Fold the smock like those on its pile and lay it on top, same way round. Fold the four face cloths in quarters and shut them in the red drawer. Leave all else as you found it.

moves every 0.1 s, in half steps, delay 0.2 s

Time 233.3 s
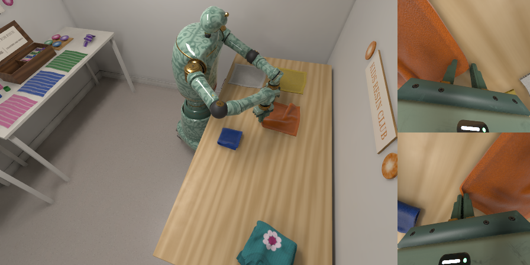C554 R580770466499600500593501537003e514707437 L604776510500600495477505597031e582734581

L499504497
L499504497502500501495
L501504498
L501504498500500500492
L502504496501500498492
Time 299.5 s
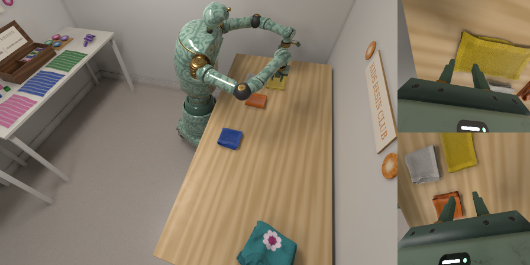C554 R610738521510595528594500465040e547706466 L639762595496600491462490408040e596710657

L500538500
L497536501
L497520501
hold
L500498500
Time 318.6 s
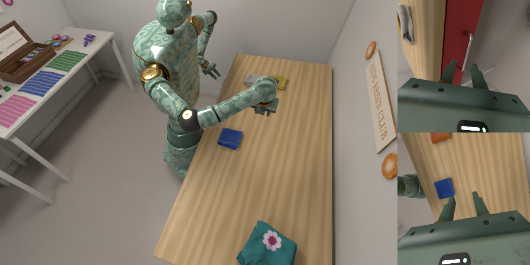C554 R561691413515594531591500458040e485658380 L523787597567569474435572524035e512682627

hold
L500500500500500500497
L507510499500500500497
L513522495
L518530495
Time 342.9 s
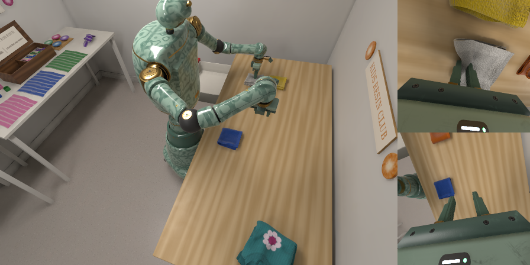C554 R561691413515594531591500458040e485658381 L590775574495599486464485408013e521717595

L495508496500500500495
L496508498502502501495
hold
L496508498499500502500
hold
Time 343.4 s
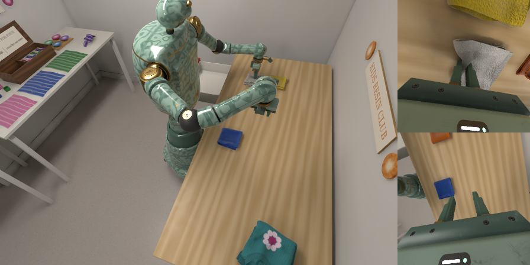C554 R561691413515594531591500458040e485658381 L589775573496599487464486408010e521717595

hold
hold
hold
L494494493
L492480488
L490472487499502502500
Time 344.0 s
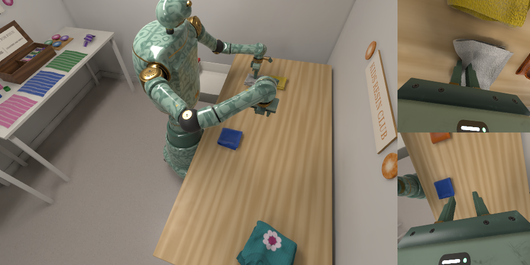C554 R561691413515594531591500458040e485658381 L589775573495599486464486408010e521717595

L490466487
L488454484
L483442479
L482436477
L481436479
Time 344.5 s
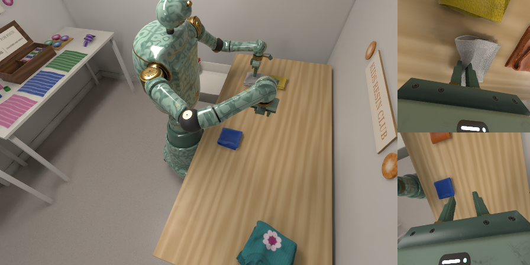C554 R561691413515594531591500458040e485658380 L587765569495599487464486408010e521715597

L473442488e498478530
L461450498497500503500e487476536
L455454504e482472542
L452458505497500503500e479470543
L449474511497500503500e469478541
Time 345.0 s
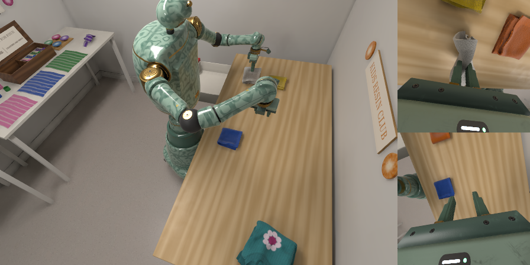C554 R561691413515594531591500458040e485658381 L580750566495599486464485408010e520709605

L445490515497500503500e460484537
L444498519497500503500e452490534
L444500519e450492529
L444500519497500503500e448494525
L445500520e447498522
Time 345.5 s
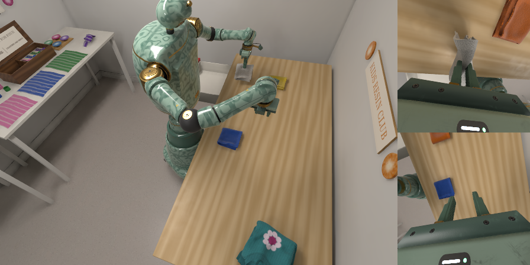C554 R561691413515594531591500458040e485658381 L566746570494598484464483408010e510704616

L445500520e444500517
L449500517497498501500
L467498512
L487500505499500502500
hold
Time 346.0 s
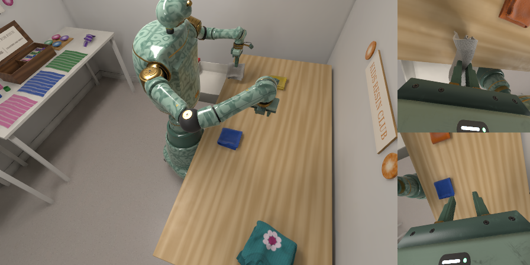C554 R561691413515594531591500458040e485658381 L552746575494598482466481408010e495704621

hold
hold
L498498499
L498498499497500501500
hold
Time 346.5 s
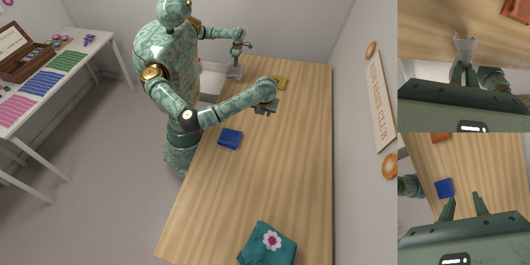C554 R561691413515594531591500458040e485658381 L551746576493598482465481408010e494704621

hold
hold
hold
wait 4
Le502492505
Le504478515
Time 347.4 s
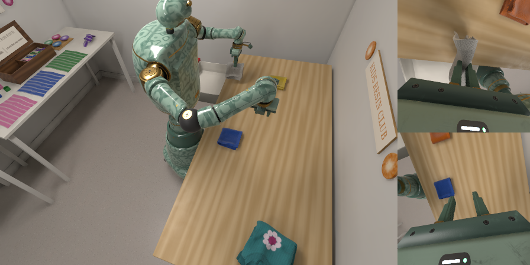C554 R561691413515594531591500458040e485658381 L551746576492598482466480408010e494704621

L498498499e506468520
L480498506e482480516
L453500519496500500500
L434502526
L432502527497500503500
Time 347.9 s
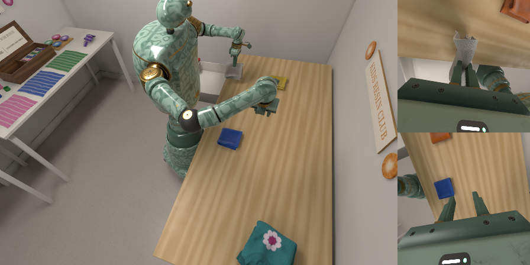C554 R561691413515594531591500458040e485658381 L549746577493598481465480408010e494699625

L432500527497500503500e418506493
L433500528495500502500e415508485
L432502527e413514475
L432502527497500503500e417512470
L439514519497500503500
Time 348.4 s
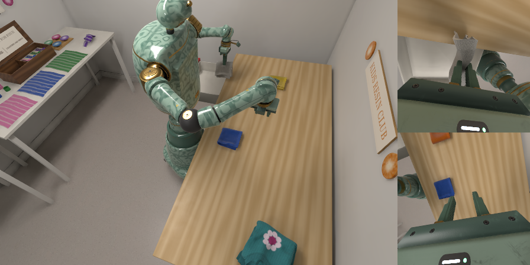C554 R561691413515594531591500458040e485658381 L531746584492597478466477409010e471701623

L450530509
L460540502497500501500
L461542500
L458542501497500501500e452526446
L458542501e455524443
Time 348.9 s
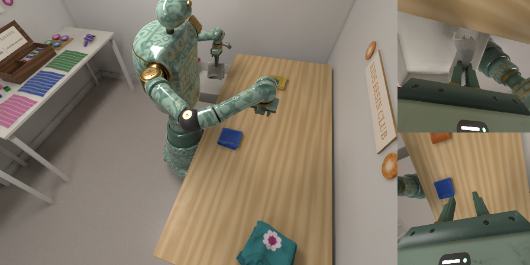C554 R561691413515594531591500458040e485658381 L517752588492597476466475409010e452705614

L456540496e455520439
L450538489e450516430
L446536483e449514423
L443536481500500500500e448508418
L443536481502500501500
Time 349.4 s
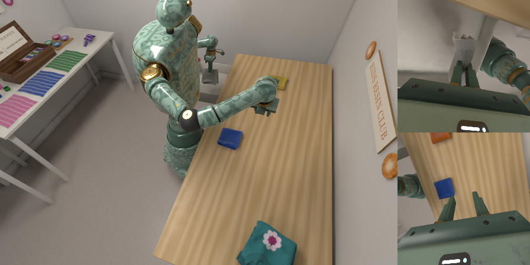C554 R561691413515594531591500458040e485658381 L504763586491597475466474409010e439711597

L444536482
L450530480503502499500
L457524474
L462520472e470484448
L462520472502500501500e469476460
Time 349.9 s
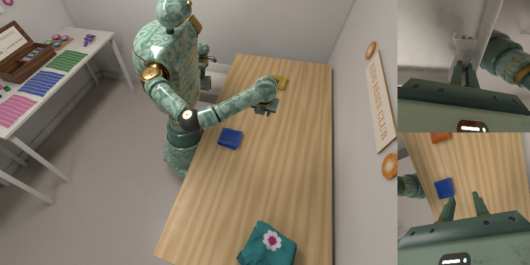C554 R561691413515594531591500458040e485658381 L490772581492597478466476409010e427712576

L462518472503498499500e468466473
L463518471e469462482
L472524484498500499500e483476495
L488532503496500500500e500500509
L502530516495500502500e512514523
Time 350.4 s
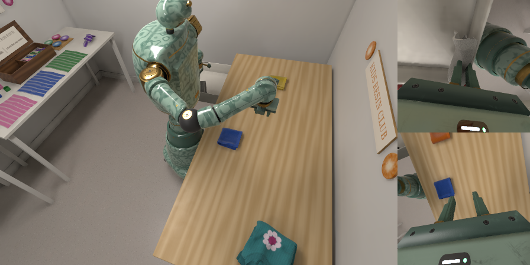C554 R561691413515594531591500458040e485658381 L480778574492598479466478409010e419705565

L508522521494500504500
L509516524494500504500
L508516526493500501500
L509516524493500501500
L507516523494500504500
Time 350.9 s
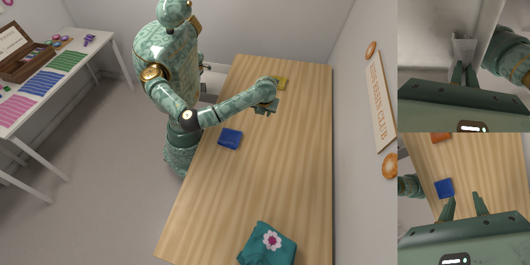C554 R561691413515594531591500458040e485658381 L481785578491596475467473410010e421707571

L508518526492500503500
L508520526492500503500
L508520526489500504500
L510520526489500504500
L510522526489500504500e528516525
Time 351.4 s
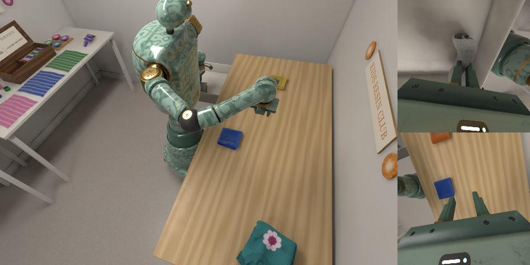C554 R561691413515594531591500458040e485658380 L483790585488594469467467412010e426710579

L508522527491500505500
L508522526492500503500
L508524526490500502500
L509524524489500504500
L509524524489500504500
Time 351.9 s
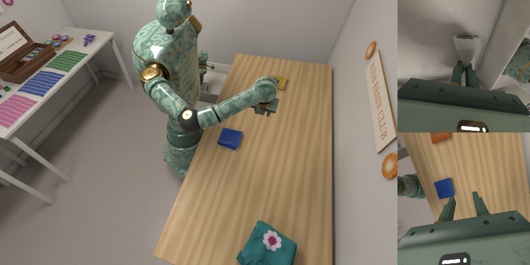C554 R561691413515594531591500458040e485658381 L486796592486591461468458415010e434714587

L507524523489502504500e535508530
L507524523491500505500e536508529
L508524526491500505500
L509524524490500502500
L506518516
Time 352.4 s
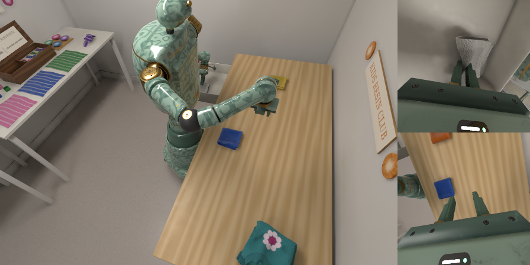C554 R561691413515594531591500458040e485658381 L488803598482586453470450419010e443717594

L501506507
hold
L498498499499500502500
hold
L500500500497500501510
